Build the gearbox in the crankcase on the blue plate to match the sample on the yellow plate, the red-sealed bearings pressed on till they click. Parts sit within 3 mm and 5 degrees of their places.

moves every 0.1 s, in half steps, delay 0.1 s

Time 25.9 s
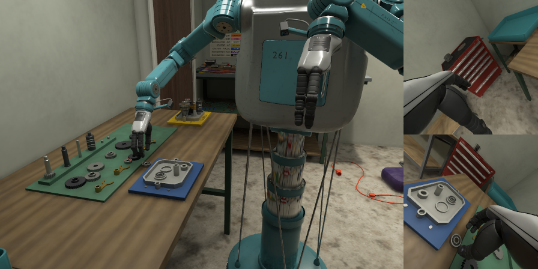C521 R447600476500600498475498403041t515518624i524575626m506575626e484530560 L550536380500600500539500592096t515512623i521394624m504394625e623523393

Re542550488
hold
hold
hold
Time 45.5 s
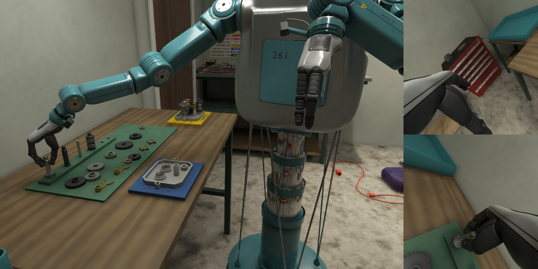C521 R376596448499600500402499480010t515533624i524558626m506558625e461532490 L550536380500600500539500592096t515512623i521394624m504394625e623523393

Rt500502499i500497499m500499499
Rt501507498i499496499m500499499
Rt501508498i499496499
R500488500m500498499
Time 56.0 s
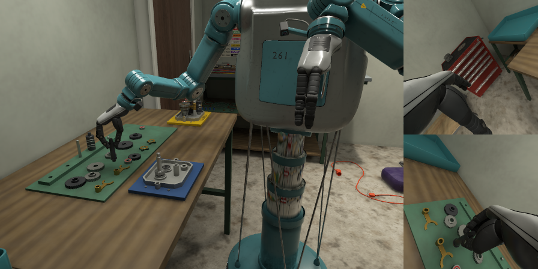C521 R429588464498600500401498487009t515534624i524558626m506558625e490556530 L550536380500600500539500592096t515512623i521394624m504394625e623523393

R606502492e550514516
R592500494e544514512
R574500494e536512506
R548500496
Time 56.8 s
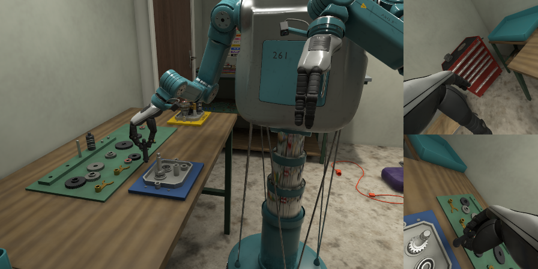C521 R451589463499600500401499487009t515534624i524558626m506558625e501559533 L550536380500600500539500592096t515512623i521394624m504394625e623523393

R540500490498500500500
R558502488496500500500
R564502486
R558502488498500500500
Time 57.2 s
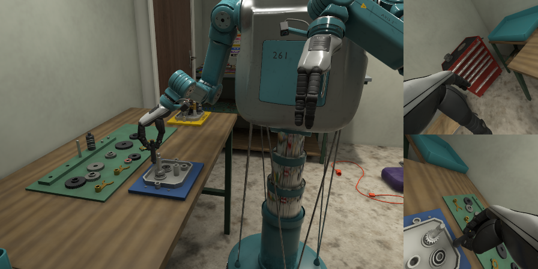C521 R462589461499600498401499487009t515534624i524558626m506558625e507561533 L550536380500600500539500592096t515512623i521394624m504394625e623523393

R548504490
R528508494498500498500
R512510496
R502510500
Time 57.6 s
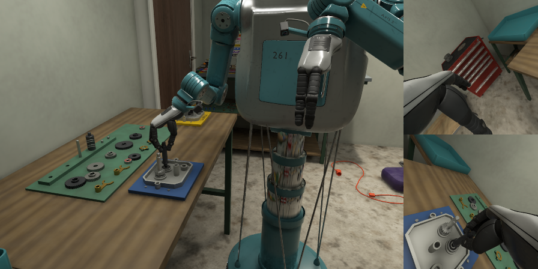C521 R468590459499600497401499487009t515534624i524558626m506558625e511561533 L550536380500600500539500592096t515512623i521394624m504394625e623523393

R500508500
R500506500
R500506500e494498504
R500508500
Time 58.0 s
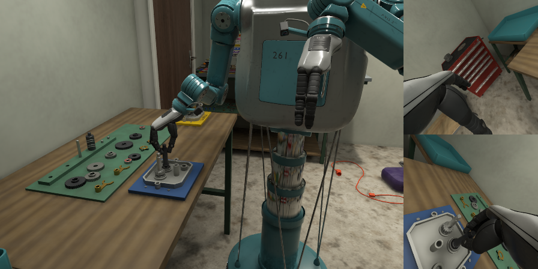C521 R469592459499600497401499487009t515534624i524558626m506558625e511561533 L550536380500600500539500592096t515512623i521394624m504394625e623523393

R500510500
R500508500
hold
hold
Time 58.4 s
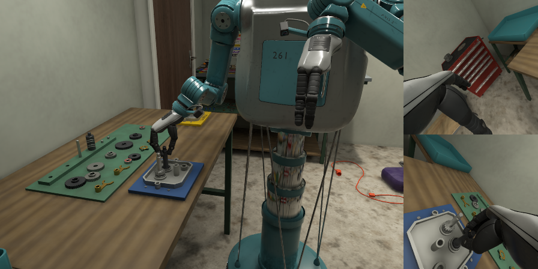C521 R468594459499600497401499487009t515534624i524558626m506558625e511561534 L550536380500600500539500592096t515512623i521394624m504394625e623523393

hold
Rt500505499i499497499m500498499
R500500500500498500500t500501500i500499500m500499500
Rt500499500i500501500m500501500
R500496500t500499500i500502500m500502500
R500476500t500498500i500502500m500503500
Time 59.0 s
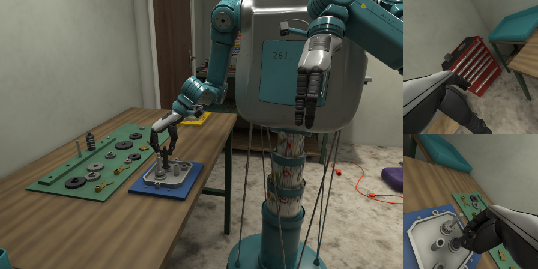C521 R469593459499600497401499486012t515532625i524559626m506559626e511561534 L550536380500600500539500592096t515512623i521394624m504394625e623523393

R496454502t500497500i500503500m500503500
R474450508500498502500t500492500i500509500m500508500
R450462516t501488500i500513500m500512500
R428482534502496500500t501485500i500516500m500516500
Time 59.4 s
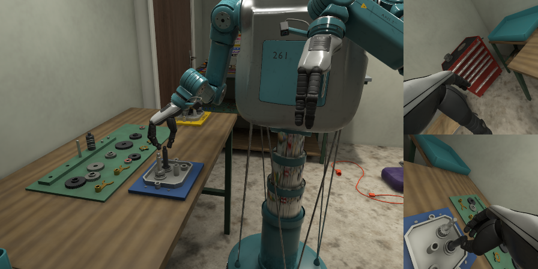C521 R465585460499600497401498485024t515527625i524566626m506566625e507560533 L550536380500600500539500592096t515512623i521394624m504394625e623523393

R418502554502494500500t500483500i500517500m500517500e464472548
R422514572t500482499i500517499m500517499e478462568
R430522584500496500500t500486499i500514499m500514499
R436524588500494500500m500508500
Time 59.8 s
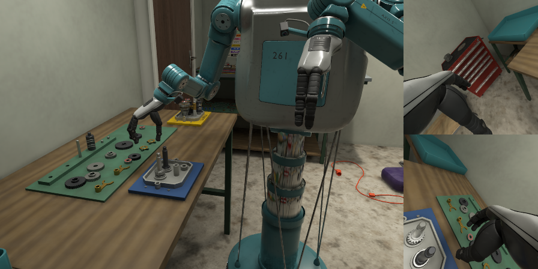C521 R449586472499600498402499482066t515506625i524587626m506587625e502553545 L550536380500600500539500592096t515512623i521394624m504394625e623523393

R438524588502494500500
R436524586502496502500t500499500
R436524588502496502500
R438524588500494502500
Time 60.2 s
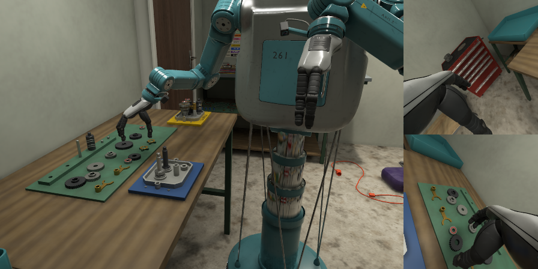C521 R438590488499600499402499479077t515501624i524593625m506593625e503547555 L550536380500600500539500592096t515512623i521394624m504394625e623523393

R438524588500494502500
R440524584502496502500
R444522578502496500500e480462526
R454518564e478466520
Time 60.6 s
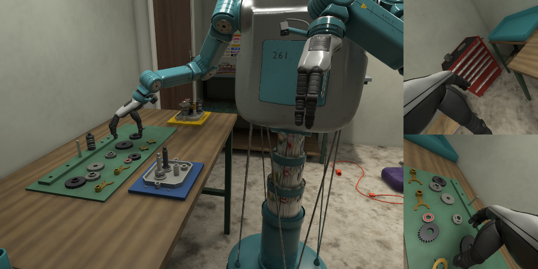C521 R423596508499600499403499474077t515501624i524593625m506593625e500537564 L550536380500600500539500592096t515512623i521394624m504394625e623523393

R466514548500498502500
R480506528
hold
hold
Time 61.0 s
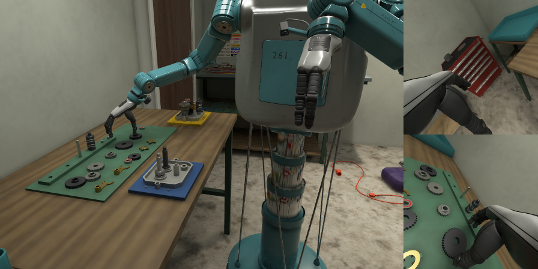C521 R417598516498600499404498473077t515501624i524593625m506593625e498534566 L550536380500600500539500592096t515512623i521394624m504394625e623523393

hold
hold
R502502498
hold
R502502498
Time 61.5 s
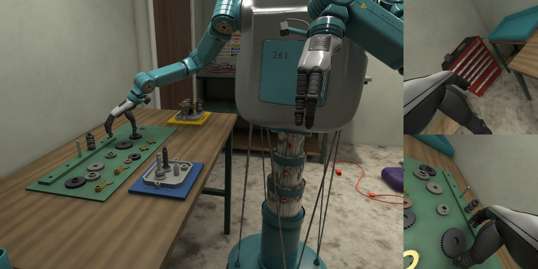C521 R417598516498600499404498473077t515501624i524593625m506593625e498534565 L550536380500600500539500592096t515512623i521394624m504394625e623523393

hold
hold
hold
R502526496500500498500
R502550492
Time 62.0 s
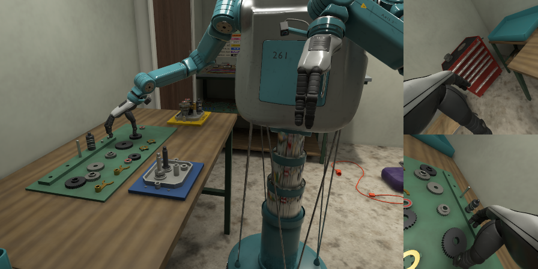C521 R417600516499600499404499473077t515501624i524593625m506593625e498535565 L550536380500600500539500592096t515512623i521394624m504394625e623523393

R500554492
R500542496
R502524500
hold
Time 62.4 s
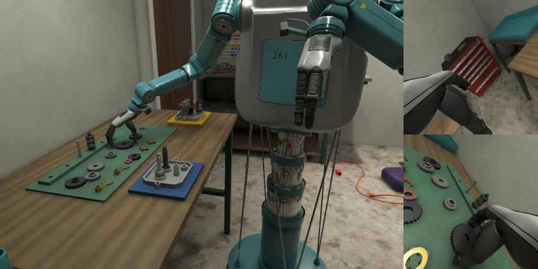C521 R418609515499600500404499473077t515501624i524593625m506593625e498539561 L550536380500600500539500592096t515512623i521394624m504394625e623523393

R500502500
hold
R500500500
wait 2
R498498502
hold
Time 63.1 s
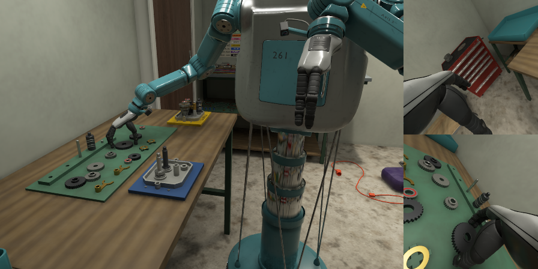C521 R418609515499600499404499473077t515501624i524593625m506592625e498539561 L550536380500600500539500592096t515512623i521394624m504394625e623523393

hold
hold
Rt500506500i500494500m500495500
R500496500
R500480500t500506500i500494500m500495500
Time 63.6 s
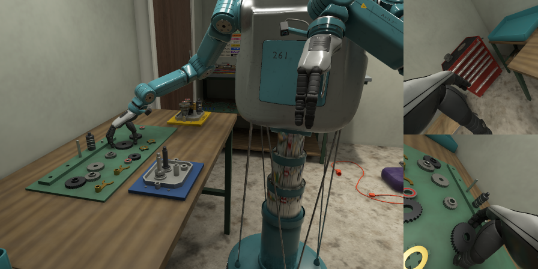C521 R417609515499600499404499473069t515505624i524588625m506589625e498539561 L550536380500600500539500592096t515512623i521394624m504394625e623523393

R504462496t500505500i500494500m500495500
R516454478t500505500i500494500m500495500
R530454458502502500500t500505500i500495500m500495500
R544460436502504500500t500505500i500495500m500495500
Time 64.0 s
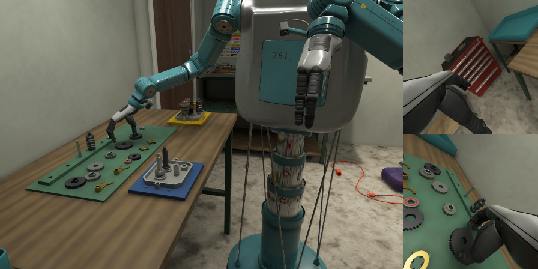C521 R421600511499600500404499474057t515511624i524582625m506583625e500538563 L550536380500600500539500592096t515512623i521394624m504394625e623523393

R554462420500506500500t500505500i500495500m500495500
R558466412500506500500t500504500i500495500m500495500
R558466412500506500500t500504500i500495500m500495500e500532466
R560466412500506498500t500504500i500495500m500495500
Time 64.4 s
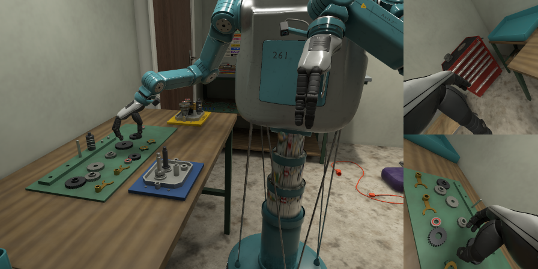C521 R432593494498600500402499478045t515516624i524575625m506577625e502545557 L550536380500600500539500592096t515512623i521394624m504394625e623523393

R560464414500506498500t500504500i500495500m500495500
R560466414t500504500i500495500m500495500
R562468414500504500500t500504500i500495500m500495500
R568474420500506500500t500504500i500495500m500495500
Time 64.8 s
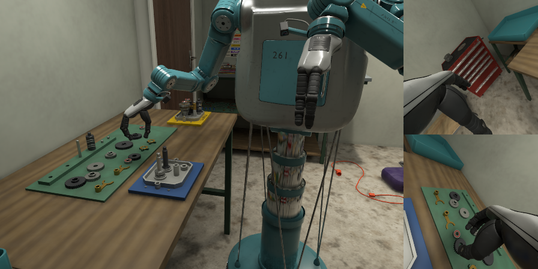C521 R445586476499600500402499481034t515521624i524569625m506570625e501553546 L550536380500600500539500592096t515512623i521394624m504394625e623523393

R574480428500506498500t500504500i500495500m500495500e500534438
R580490438500504498500t500504500i500495500m500495500e510528446
R582496448500504500500t500504500i500495500m500495500e522526452
R570502462500504500500t500504500i500495500m500495500e526520464
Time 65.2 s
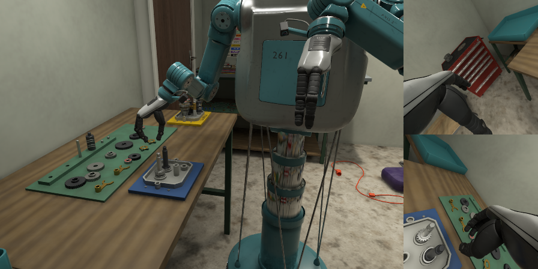C521 R461583463499600500401499485023t515525624i524563625m506564626e503559534 L550536380500600500539500592096t515512623i521394624m504394625e623523393

R552506476t500504500i500495500m500495500e522514476
R528506488t500504500i500495500m500495500
Rt500505500i500495500m500495500
Rt500505500i500494500m500494500
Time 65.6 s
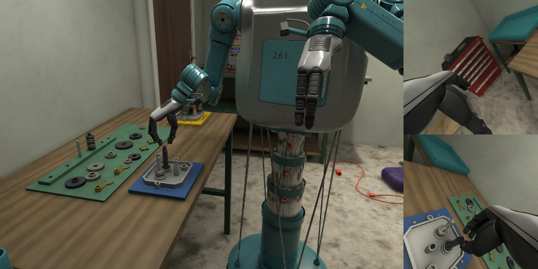C521 R468584459499600500401499487012t516530624i524557626m506558626e506561531 L550536380500600500539500592096t515512623i521394624m504394625e623523393

Rt500505500i499494500m500494500
R502500500t500505500m500495500
R498500500t499500500i500505500m500506500
R480494506t499493500i500515501m500513500
